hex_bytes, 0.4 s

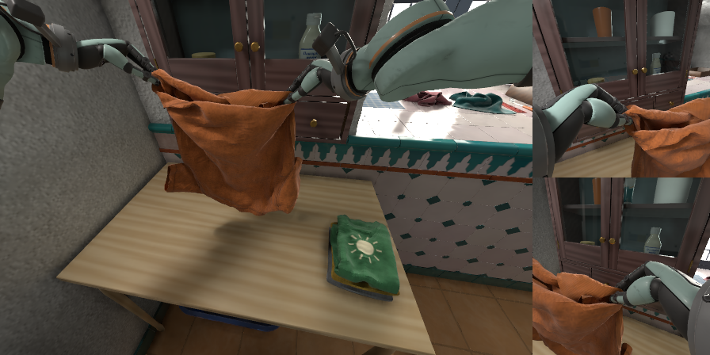R 42 122 382, -67 68 30, 16 -26 95, 0, tips 14 34 105, 18 44 106, 4 39 106. L -227 91 426, 73 68 7, -15 26 -95, 0, tips 14 -34 106, 18 -45 106, 4 -38 106. Base. Head 10 33. Camera 1389, -1 64 77, 100 2 0

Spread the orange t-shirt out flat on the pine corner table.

8017FD7FB800800800FFF8008008008008008008008008008118007F1800800800FFE800800800800800800800800800800800800800800
